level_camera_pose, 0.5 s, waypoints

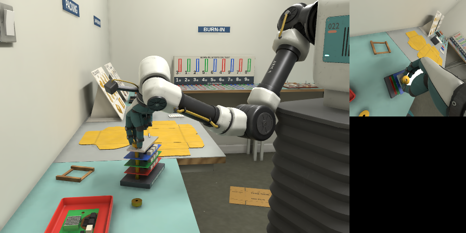R -107 259 814, -1 100 0, -42 0 91, 23, tips 13 27 124, 24 64 125, 6 65 125, -10 42 56, -22 42 51. Base. Camera 1190, 0 22 97, 100 0 0
R473565454499600500458500591023t500500500i500500500m500500500r500500500l500500500 B500500500

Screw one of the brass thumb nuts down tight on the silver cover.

R473565454501600500401501511034t501495500i500508500m500506500r500498508l501498507
